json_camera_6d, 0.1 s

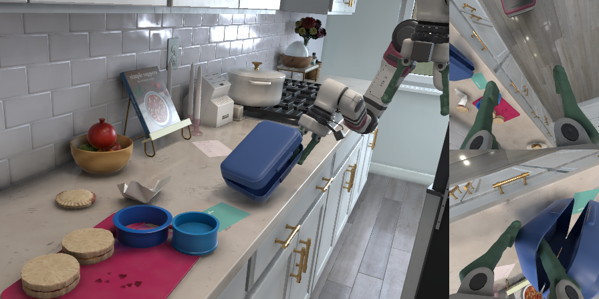R 205 24 1261, -45 88 15, -72 -26 -64, 14. L 382 -93 879, -8 94 33, 77 26 -58, 100. Camera 518, 8 -94 -33
{"right": {"position": [0.205, 0.024, 1.261], "rotation": [0.522, 0.403, -0.752, -0.722, -0.261, -0.641], "gripper": 0.014}, "left": {"position": [0.382, -0.093, 0.879], "rotation": [0.633, -0.209, 0.746, 0.771, 0.265, -0.580], "gripper": 0.100}}

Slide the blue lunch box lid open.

{"right": {"position": [0.213, 0.032, 1.260], "rotation": [0.472, 0.298, -0.830, -0.771, -0.317, -0.553], "gripper": 0.007}, "left": {"position": [0.383, -0.093, 0.879], "rotation": [0.633, -0.208, 0.746, 0.770, 0.265, -0.580], "gripper": 0.100}}
